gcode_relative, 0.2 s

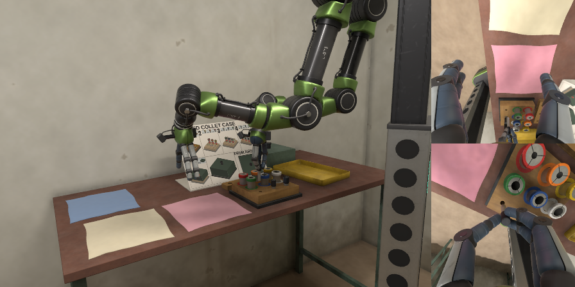R 349 209 147, 0 -1 -100, 14 -99 1, 5, tips 0 -11 144, 12 11 145, -12 11 146. L 466 493 193, 0 0 -100, 85 -53 0, 126, tips 0 75 145, 12 -74 147, -12 -74 147. Base. Camera -179 1237 474, 56 -80 -20, -82 -57 -4

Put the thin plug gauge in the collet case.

T1 G91 G1 X-1.5 Y0.8 Z-14.5 A0.0 B0.0 C0.0 S0.0
